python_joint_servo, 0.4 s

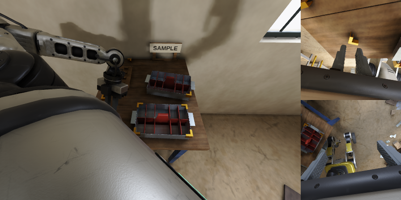R joints 155 42 -115 95 -42 108 -129, 338 -208 459, 0 0 -100, 0 -100 0, 110. L joints 91 95 -118 129 -84 89 -131, 169 346 59, -47 -14 -87, 28 -96 0, 22. Torso joints 380. Base. Head 42 54. Camera 95 49 464, 44 40 -81, 67 -74 0
right.servo_j([2.704, 0.729, -1.999, 1.655, -0.733, 1.890, -2.259])
right.gripper.move(0.110)
left.servo_j([1.595, 1.664, -2.051, 2.251, -1.465, 1.551, -2.292])
left.gripper.move(0.022)
torso.move(0.380)
base.move(0.000, 0.000, 0.000)
head.move(0.738, 0.938)

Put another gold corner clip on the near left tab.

left.servo_j([1.561, 1.638, -2.077, 2.219, -1.491, 1.498, -2.307])
